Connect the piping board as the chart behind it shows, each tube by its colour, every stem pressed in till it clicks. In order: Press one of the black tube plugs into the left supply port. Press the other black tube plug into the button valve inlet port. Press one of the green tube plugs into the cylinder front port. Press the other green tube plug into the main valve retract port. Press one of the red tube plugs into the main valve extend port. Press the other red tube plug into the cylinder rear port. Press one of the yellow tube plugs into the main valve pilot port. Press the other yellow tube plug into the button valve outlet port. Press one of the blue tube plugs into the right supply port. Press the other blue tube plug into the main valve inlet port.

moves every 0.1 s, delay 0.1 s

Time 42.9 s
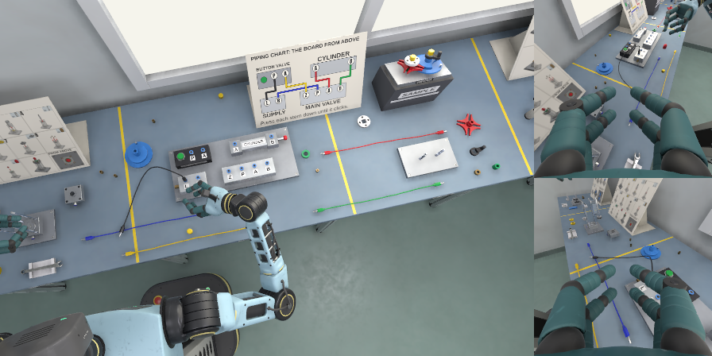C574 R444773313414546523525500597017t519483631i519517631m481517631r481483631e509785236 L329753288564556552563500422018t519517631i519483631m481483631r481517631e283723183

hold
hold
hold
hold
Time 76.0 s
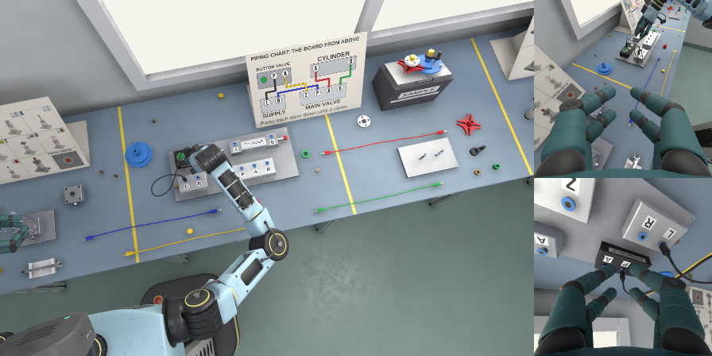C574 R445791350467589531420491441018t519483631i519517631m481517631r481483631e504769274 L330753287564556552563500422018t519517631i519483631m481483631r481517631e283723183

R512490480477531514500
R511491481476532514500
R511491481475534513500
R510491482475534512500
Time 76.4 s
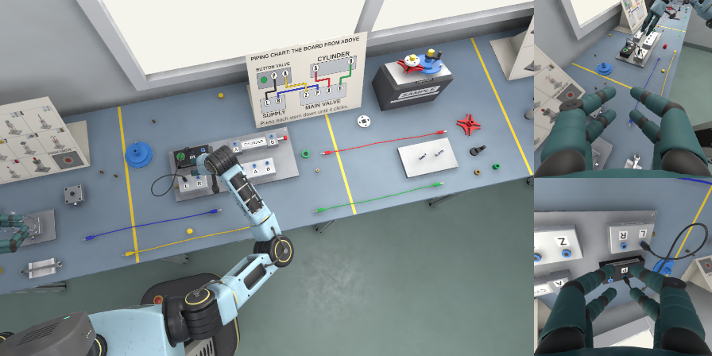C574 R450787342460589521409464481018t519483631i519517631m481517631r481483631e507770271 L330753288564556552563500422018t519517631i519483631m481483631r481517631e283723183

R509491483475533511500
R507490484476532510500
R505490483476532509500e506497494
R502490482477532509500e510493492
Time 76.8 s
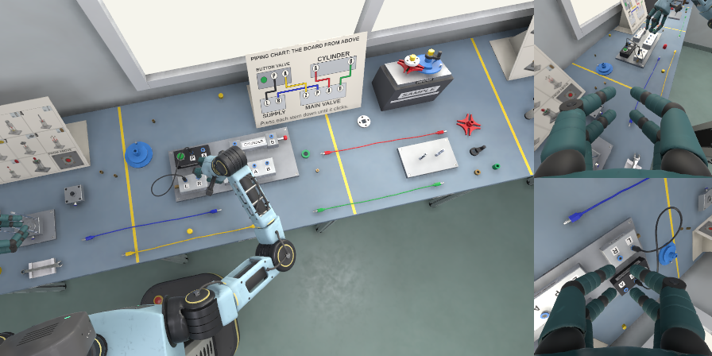C574 R453784336454588512417453531018t519483631i519517631m481517631r481483631e508770269 L330753288564556552563500422018t519517631i519483631m481483631r481517631e283723183

R498491482477531509500e510495491
R496491483479529510500
R494492483479528510500
R493491483480528511500
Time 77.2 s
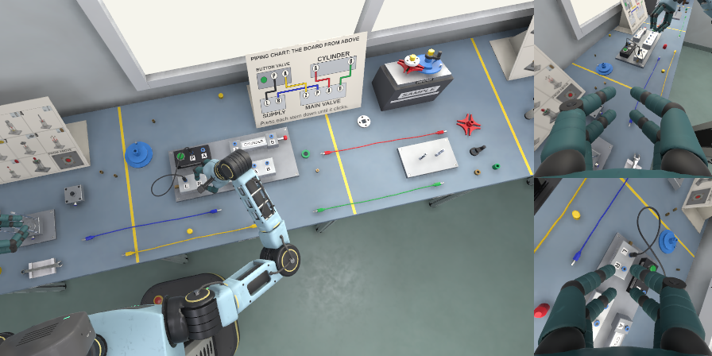C574 R452780330447585507443459571018t519483631i519517631m481517631r481483631e512769266 L330753288564556552563500422018t519517631i519483631m481483631r481517631e283723183

R492492482480529512500
R491491480480530514500
R491491478481530515500
R491491476482529517500
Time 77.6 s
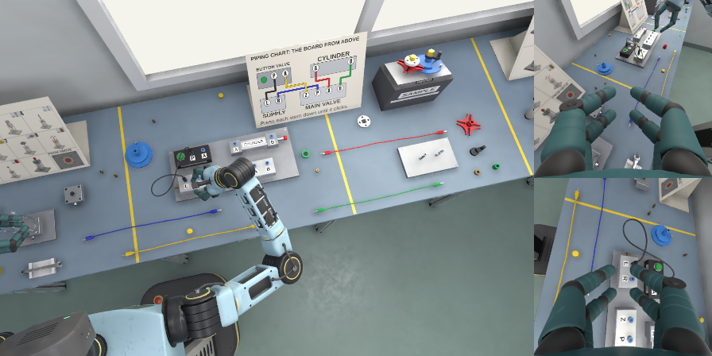C574 R448777323436577509484476596018t519483631i519517631m481517631r481483631e514773257 L330753288564556552563500422018t519517631i519483631m481483631r481517631e283723183

R491491475483527517500e495525467
R491492475486524516500
R493494478489519513500
R495496485493511508500
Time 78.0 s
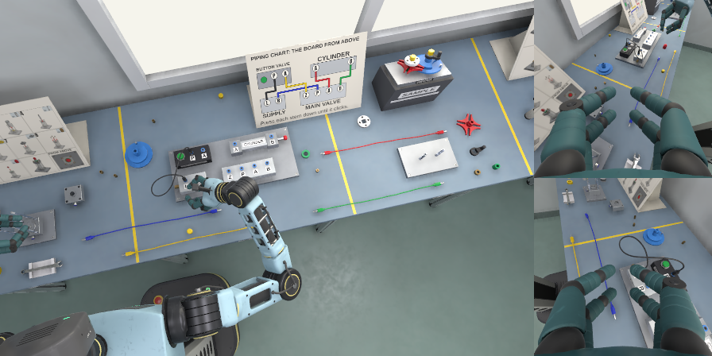C574 R445773315426565518519494598018t519483631i519517631m481517631r481483631e511781246 L330753288564556552563500422018t519517631i519483631m481483631r481517631e283723183

hold
R500499498499501501500
hold
R501500499
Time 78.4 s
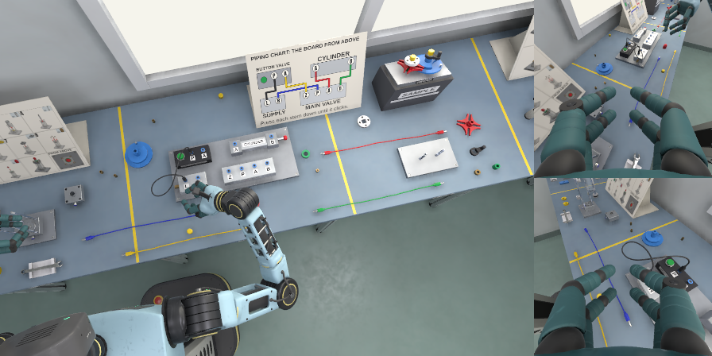C574 R444773312424562521526500597018t519483631i519517631m481517631r481483631e511783244 L330753288564556552563500422018t519517631i519483631m481483631r481517631e283723183

hold
B500496500
B500490500
B500483500
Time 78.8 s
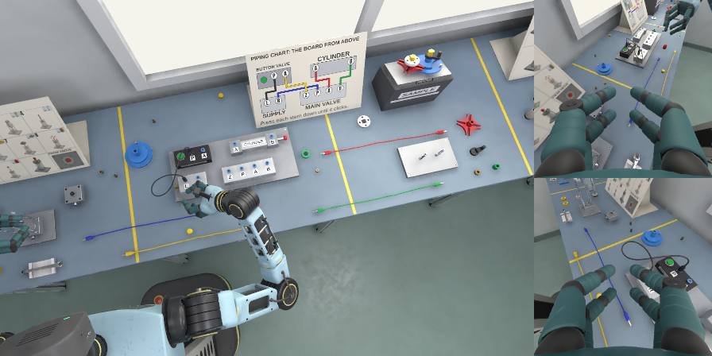C574 R445773313424562521526500597018t519483631i519517631m481517631r481483631e512783244 L331753288564556552563500422018t519517631i519483631m481483631r481517631e285723183

B500476500
B500469500
B500463501
B500457501
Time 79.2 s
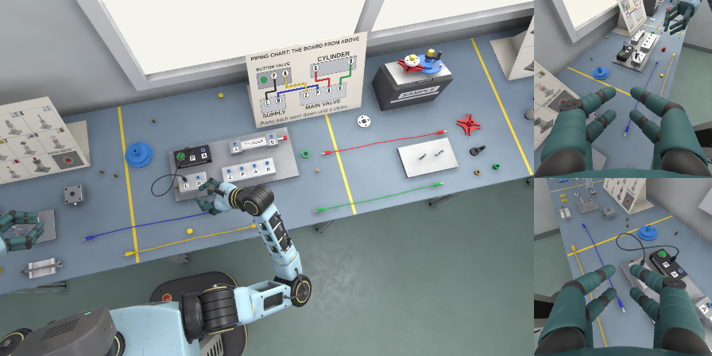C574 R456773315424562521526500597018t519483631i519517631m481517631r481483631e521783246 L342753290564556552563500422018t519517631i519483631m481483631r481517631e294723185

B500452500
B500447500
B500442500
B500438501
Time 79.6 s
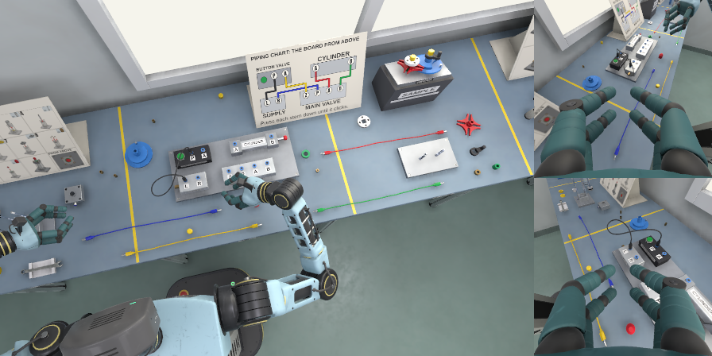C574 R477773320424562521526500597018t519483631i519517631m481517631r481483631e541783250 L363753295564556552563500422018t519517631i519483631m481483631r481517631e314723189

B501435501
B501433500
B500431500
B500430501
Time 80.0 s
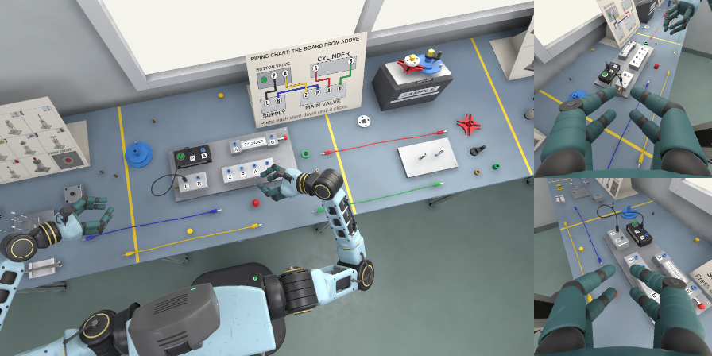C574 R509773327424562520526500597018t519483631i519517631m481517631r481483631e576783258 L395753302564556552563500422018t519517631i519483631m481483631r481517631e349723197

B500430501
B500430500
B500431500
B500433501
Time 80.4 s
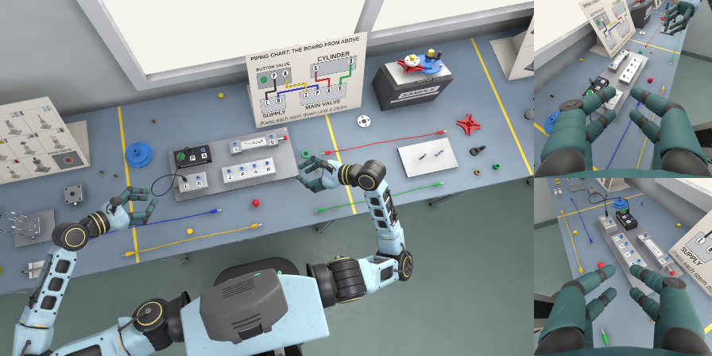C574 R535773333424562520526500597018t519483631i519517631m481517631r481483631e598783263 L421753307564556553563500423018t519517631i519483631m481483631r481517631e371723202

B500436501
B500439500
B500443500
B500447501
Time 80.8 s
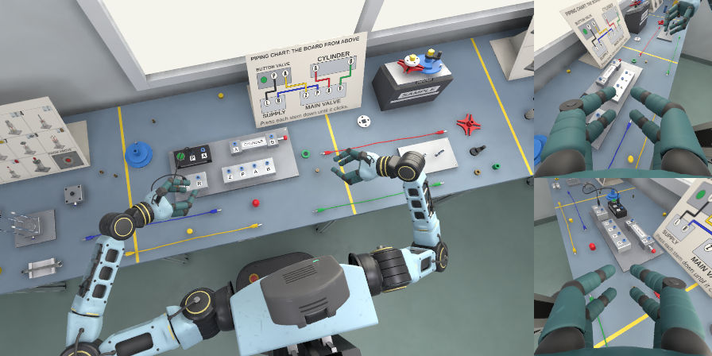C574 R565773339424562520526500597018t519483631i519517631m481517631r481483631e632783271 L451753314564556553563500423018t519517631i519483631m481483631r481517631e405723209

B500452501
B500457500
B500464500
B500470500
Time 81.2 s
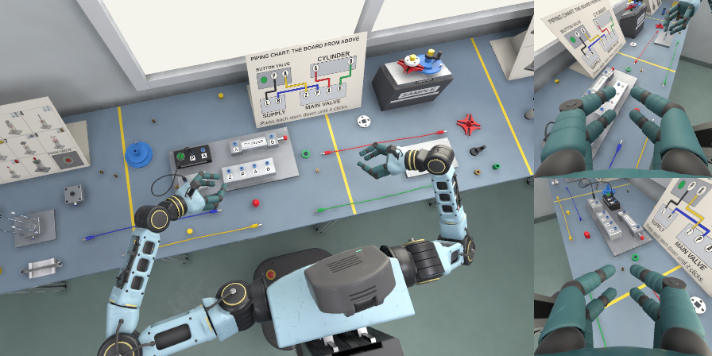C574 R584773344424562520525500597018t519483631i519517631m481517631r481483631e650783275 L470753318564556553564500423018t519517631i519483631m481483631r481517631e424723213

B500477500
B500484500
B500491500
hold
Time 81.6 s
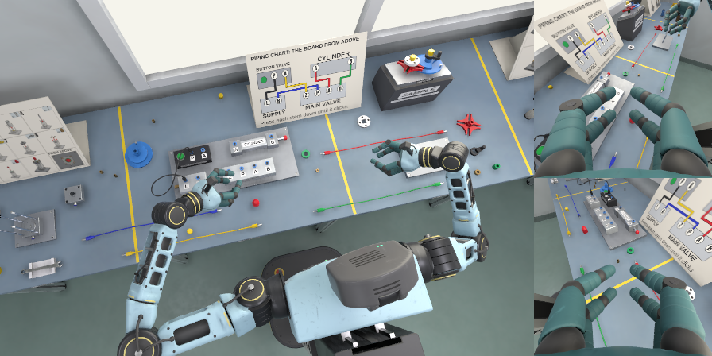C574 R591773345424562520525500597018t519483631i519517631m481517631r481483631e657783277 L477753320564556553564500423018t519517631i519483631m481483631r481517631e430723214

hold
hold
hold
hold
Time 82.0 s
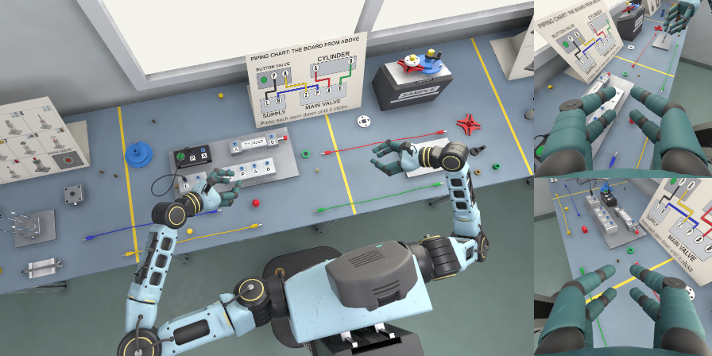C574 R590773345424562520525500597018t519483631i519517631m481517631r481483631e658783277 L476753319564556553564500423018t519517631i519483631m481483631r481517631e431723215

R490510489500496502500
R477520478501492503500
R466529469501488505500
R462533465501485506500
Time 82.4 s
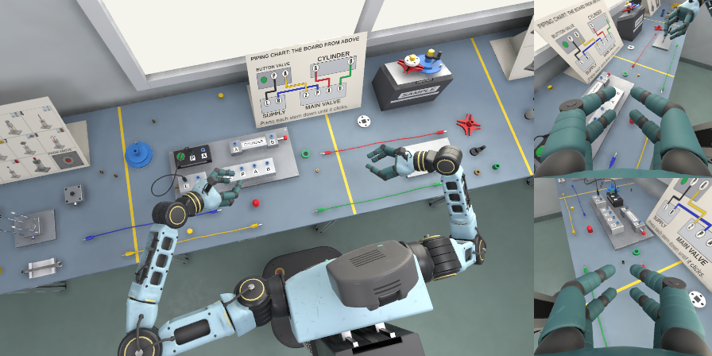C574 R585777341421560516520500598018t519483631i519517631m481517631r481483631e656785274 L477753320564556553564500423018t519517631i519483631m481483631r481517631e431723215

R460536462500483507500
R458538461500481507500
R458538460500481508500
R459539461500481508500
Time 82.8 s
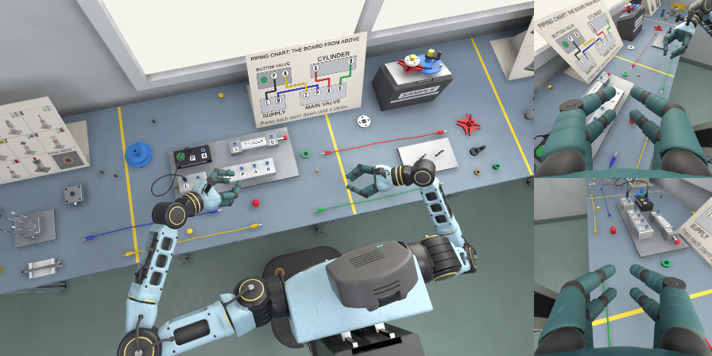C574 R570790327415553499499500600018t519483631i519517631m481517631r481483631e651790267 L477753319564556553564500423018t519517631i519483631m481483631r481517631e431723215

R462541465499483507500
R466543471499485505500
R475542480499490503500
R484537487
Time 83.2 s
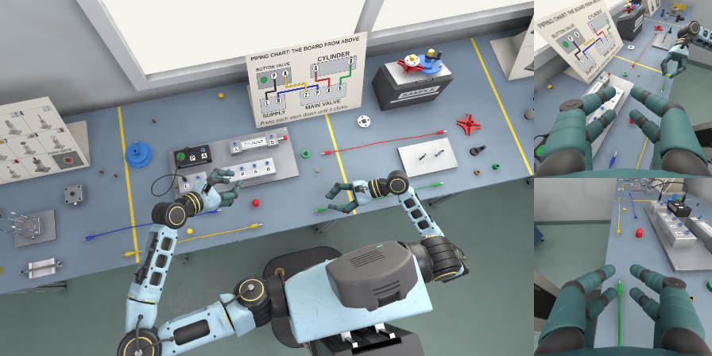C574 R557805316413546481479500598018t519483631i519517631m481517631r481483631e646794263 L477753319564556553564500423018t519517631i519483631m481483631r481517631e431723215

R492524494
hold
R500503499
hold
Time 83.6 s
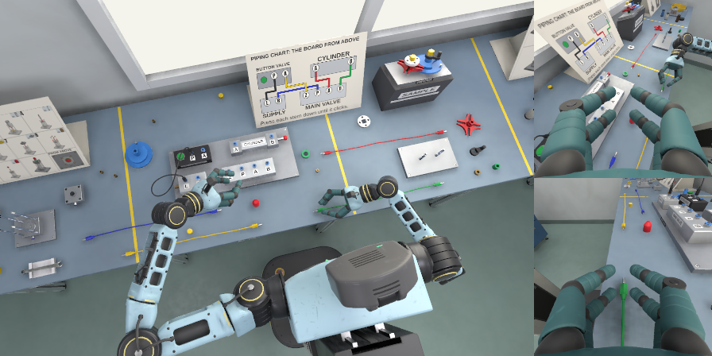C574 R553813314413545479476500597018t519483631i519517631m481517631r481483631e643795262 L477753319564556553564500423018t519517631i519483631m481483631r481517631e431723215

hold
R500506499500503500500
R500511499500506500500
R500515499
R501514499
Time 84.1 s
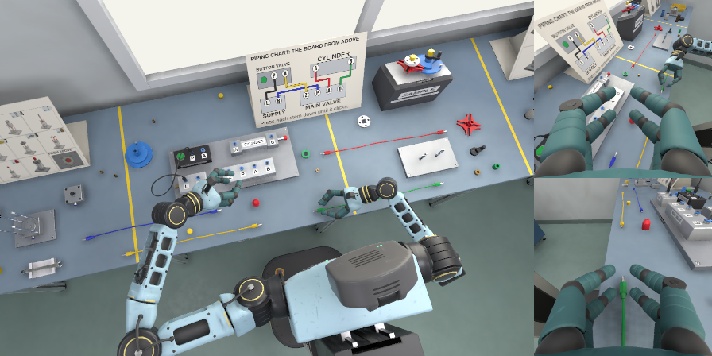C574 R553815314413546481479500598018t519483631i519517631m481517631r481483631e643795260 L477753319564556553564500423018t519517631i519483631m481483631r481517631e431723215

R501510499
hold
hold
Rt500505500i500495500m500496501r500505500
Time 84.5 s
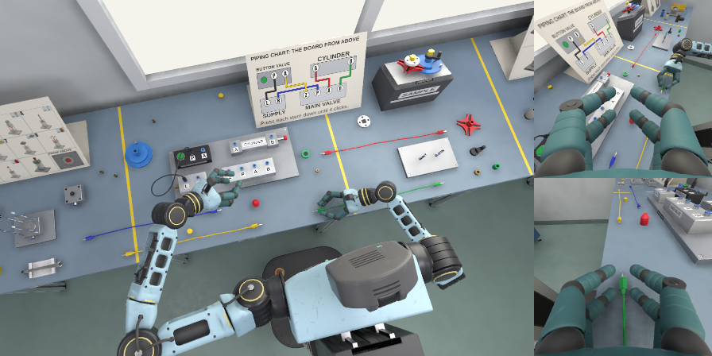C574 R553818314412545484482500598018t519483631i519517631m481517631r481483631e642795258 L477753319564556553564500423018t519517631i519483631m481483631r481517631e431723215

hold
Rt500505500i500495500r500505500
Rt500506500i500495500m500494500r500505500
Rt500505500i500495500m500493499r500505500
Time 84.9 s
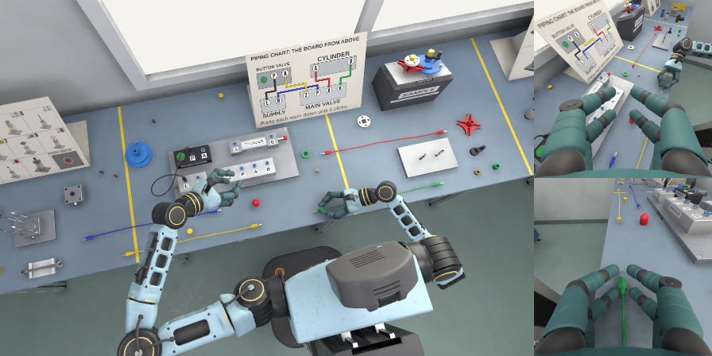C574 R553818314412545484482500598006t519489631i519511631m481516632r481488631e642795258 L477753319564556553564500423018t519517631i519483631m481483631r481517631e431723215

Rt500506500i500495500m500493499r500505500
Rt500505500i500495500m500492499r500505500
Ri500496500r500505500
Rm500495499r500501500
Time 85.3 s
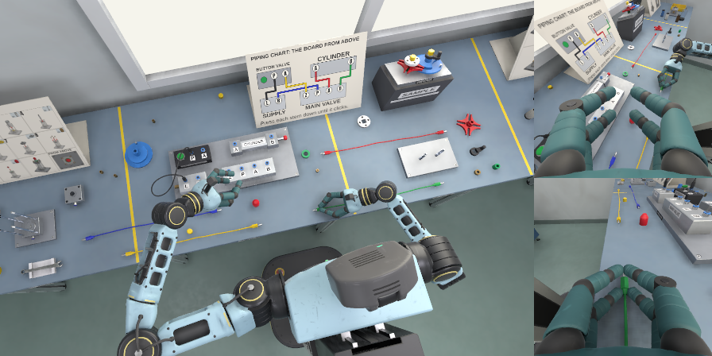C574 R553818314412545484482499598000t519494632i519508632m481514632r481492632e642795258 L477753319564556553564500423018t519517631i519483631m481483631r481517631e431723215

Rt500504498i500494497m500492497r500505497
Rr500505497
Rt500505498i500493497m500491497r500506498
Rt500505498m500491497
Rt500508497i500489495m500487495r500510496
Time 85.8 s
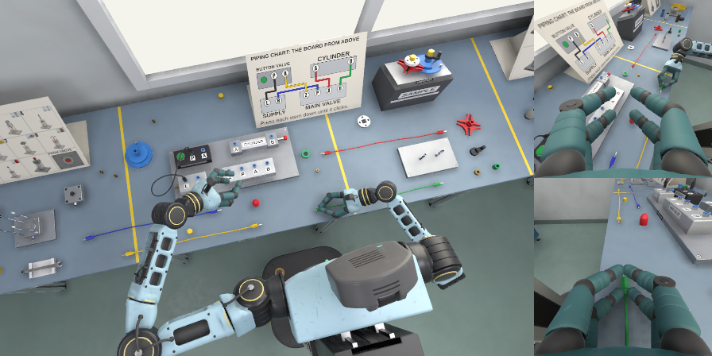C574 R553818314412545484482499598000t519495631i519507631m481513632r481494631e642795258 L477753319564556553564500423018t519517631i519483631m481483631r481517631e431723215

R501501499t500509495i500486493m500484493r500512494
R501497499t500509496e497501499
R501490499i500486494
R501474499m500485494
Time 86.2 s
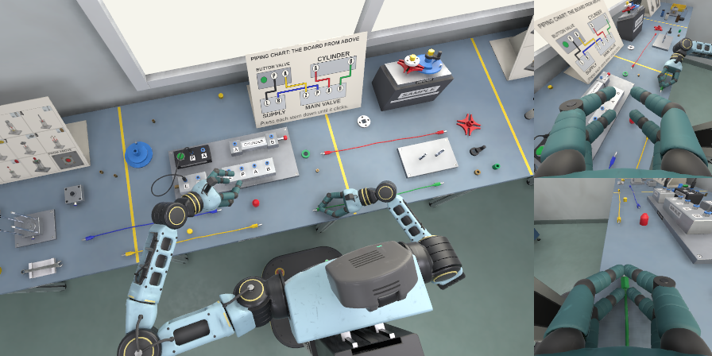C574 R553818314412546484482500598000t519496631i519507631m481512632r481495631e642796258 L477753319564556553564500423018t519517631i519483631m481483631r481517631e431723215

R501463499
R500469499
R500483499
hold
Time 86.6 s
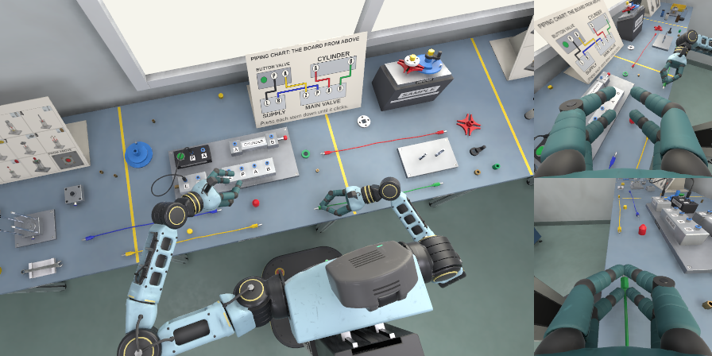C574 R553808314413546484482500598000t519496631i519507632m481512632r481494631e643795260 L477753319564556553564500423018t519517631i519483631m481483631r481517631e431722215

R501499500
hold
hold
hold
R492492510507499500500
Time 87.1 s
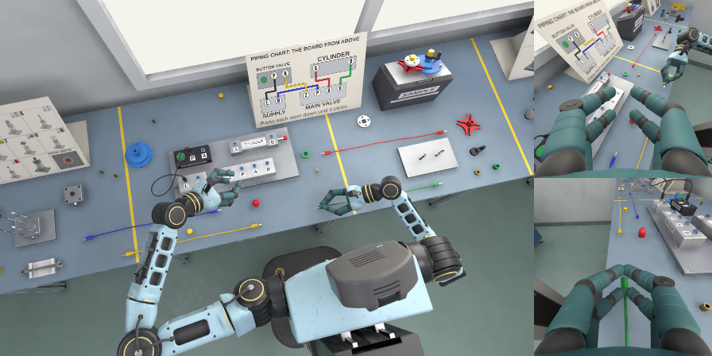C574 R553807314413546483482500598000t519496631i519507632m481512632r481494631e643795260 L477753319564556553564500423018t519517631i519483631m481483631r481517631e431722215

R484484521516498499500
R478480527526495498500
R477480527533493496500
R478481524538491494500
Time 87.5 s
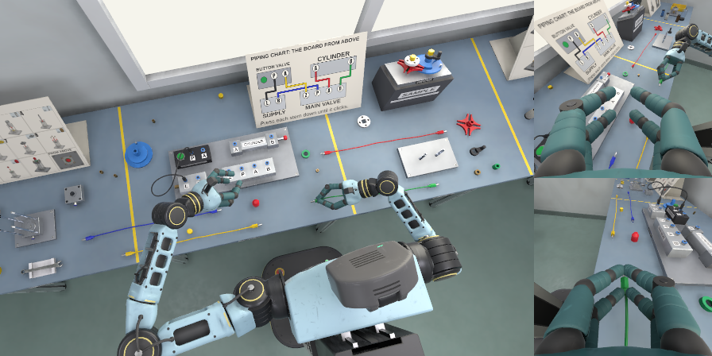C574 R549803320414549489479485597000t519496631i519507632m481512632r481494631e641796267 L477753319564556553564500423018t519517631i519483631m481483631r481517631e431722215

R479482523540489493500
R479484522540488491500e487498537
R480486523539487489500e485496539
R480489523538485486500e483493541
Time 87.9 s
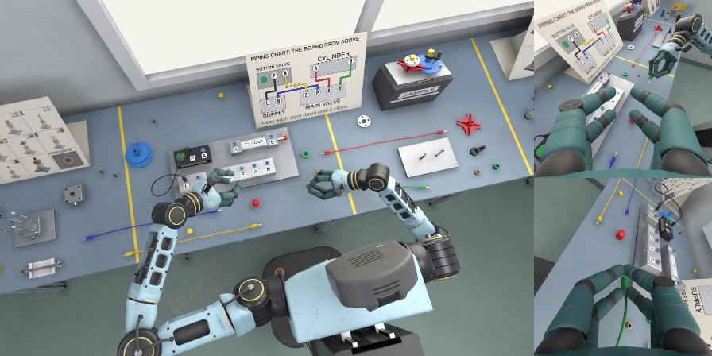C574 R541797329419559503464446576000t519496631i519507632m481511632r481494631e637796281 L477753319564556553564500423018t519517631i519483631m481483631r481517631e431722215

R481491524536483484500
R481493524534482483500
R482494525532482482500
R482495526530480481500
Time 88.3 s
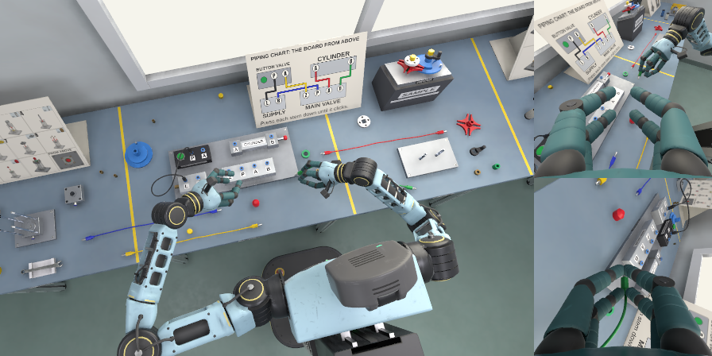C574 R532794339431570518437429533000t519496631i519507632m481511632r481494631e629791299 L477753319564556553564500423018t519517631i519483631m481483631r481517631e431723214

R482495527529478479500
R481494529527476477500
R481493531526475476500
R481492534523474475500
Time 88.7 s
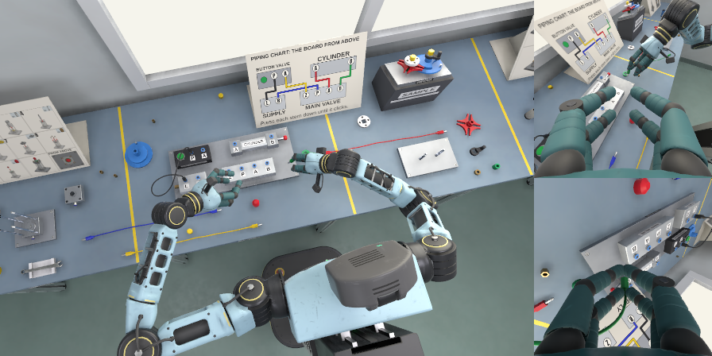C574 R526793350445579527417445490000t519496631i519507632m481511632r481494631e619782314 L477753319564556553564500423018t519517631i519483631m481483631r481517631e431723214

R480491535520473475500
R479490536517473476500
R479490535514474478500
R480493534511476480500
